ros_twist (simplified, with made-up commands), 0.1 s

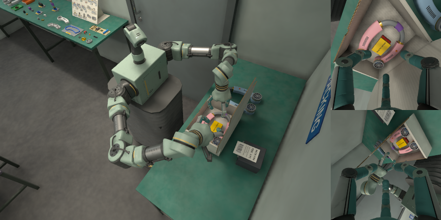R 545 -161 326, 4 76 -65, -95 -17 -27, 45, tips 0 -31 146, 26 15 146, -27 15 146. L 501 61 166, 14 -9 -99, 33 94 -5, 75, tips 0 46 146, 40 -23 146, -40 -22 146. Base. Camera 688 -555 1038, -41 42 -81, 81 58 -10

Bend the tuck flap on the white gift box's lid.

right_twist: {linear: {x: 0.104, y: 0.054, z: 0.070}, angular: {x: 0.45, y: -0.03, z: 0.12}}
right_gripper: {position: 0.046}
right_thumb: {thumb_x: 0.000, thumb_y: 0.000, thumb_z: 0.000}
right_index: {index_x: 0.000, index_y: 0.000, index_z: 0.000}
right_middle: {middle_x: 0.000, middle_y: 0.000, middle_z: 0.000}
left_twist: {linear: {x: -0.012, y: 0.056, z: 0.089}, angular: {x: -0.15, y: -0.31, z: -0.56}}
left_gripper: {position: 0.075}
left_thumb: {thumb_x: 0.000, thumb_y: 0.000, thumb_z: 0.000}
left_index: {index_x: 0.000, index_y: 0.000, index_z: 0.000}
left_middle: {middle_x: 0.000, middle_y: 0.000, middle_z: 0.000}
cmd_vel: {linear: {x: 0.000, y: 0.000}, angular: {z: 0.00}}
